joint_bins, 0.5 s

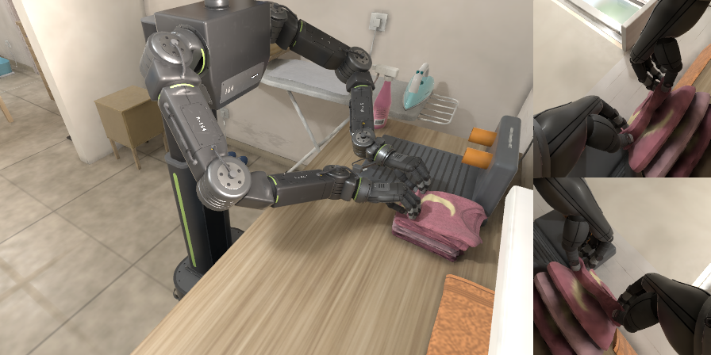R joints 51 25 -85 84 -39 -47 95, 638 -19 84, 73 11 -68, 63 29 72, 3, tips 14 35 103, 17 50 105, 4 49 105, -10 45 103, -23 45 92. L joints 62 34 -101 88 -39 -49 110, 638 83 83, 72 -10 -68, -63 29 -72, 3, tips 14 -32 105, 17 -49 106, 3 -48 105, -11 -41 103, -23 -42 92. Torso joints 825. Base. Camera 661 -698 647, -43 66 -62, 84 55 0

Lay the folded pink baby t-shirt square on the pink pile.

125 128 128 130 122 125 129 0 128 128 128 128 128 128 128 128 128 128 128 128 128 128 128 125 129 128 131 124 124 128 0 128 128 128 128 128 128 128 128 128 128 128 128 128 128 128 128 128 128 128
